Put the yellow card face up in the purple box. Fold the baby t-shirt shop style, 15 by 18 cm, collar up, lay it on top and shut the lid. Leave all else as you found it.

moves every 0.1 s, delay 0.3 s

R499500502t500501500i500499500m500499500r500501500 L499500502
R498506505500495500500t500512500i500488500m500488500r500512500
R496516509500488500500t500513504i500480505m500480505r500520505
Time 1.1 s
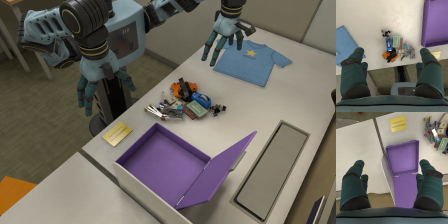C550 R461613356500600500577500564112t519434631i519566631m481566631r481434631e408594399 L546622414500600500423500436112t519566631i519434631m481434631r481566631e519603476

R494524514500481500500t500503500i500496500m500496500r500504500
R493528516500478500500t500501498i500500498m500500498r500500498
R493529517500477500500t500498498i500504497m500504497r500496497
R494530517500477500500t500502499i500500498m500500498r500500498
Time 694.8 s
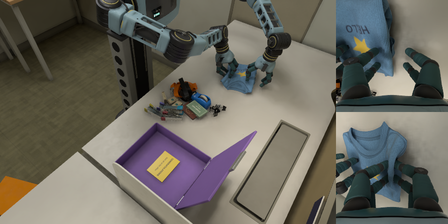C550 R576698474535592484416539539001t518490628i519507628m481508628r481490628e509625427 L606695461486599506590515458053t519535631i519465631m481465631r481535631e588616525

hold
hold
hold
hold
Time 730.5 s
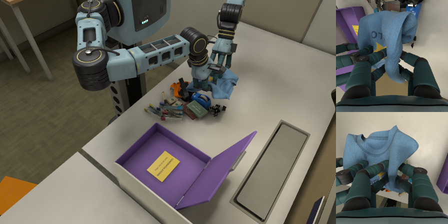C550 R536657408534594511446528421001t519490629i519507629m481509629r481491630e450604372 L547657424484586451562547563004t518510628i519490630m481490630r481509629e580599526

B501434501
B501433501
B501435502
B501438502
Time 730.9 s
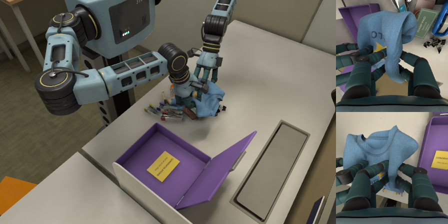C550 R520657387534593511447528420001t519490629i519507629m481509629r481491630e434604351 L531657404485586451561547563004t518510628i519490630m481490630r481509629e563599506

B500442501
B500447501
B500453501
B501461501
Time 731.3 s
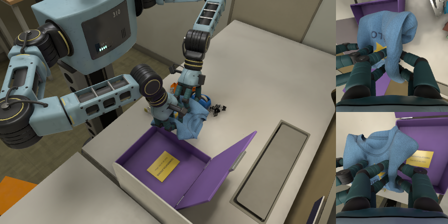C550 R503657365534593511447529420001t519490629i519507629m481509629r481491630e418604329 L514657381485586451561547564004t518510628i519490630m481490630r481509629e546599484

B501469501
B500478501
B500488500
hold
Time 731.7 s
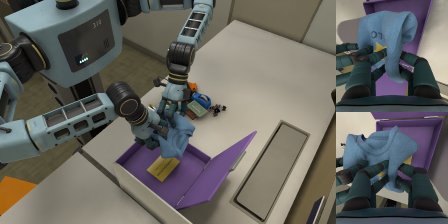C550 R491657350534593511447529420001t519490629i519507629m481509629r481491630e405604312 L502657366485586451561547564004t518510628i519490630m481490630r481509629e533599468

hold
hold
hold
hold
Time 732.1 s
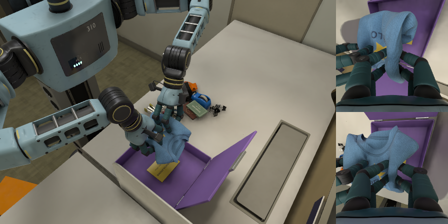C550 R489657347534593511447529420001t519490629i519507629m481509629r481491630e402604307 L499657363485586451561547564004t518510628i519490630m481490630r481509629e529599463

hold
hold
hold
hold
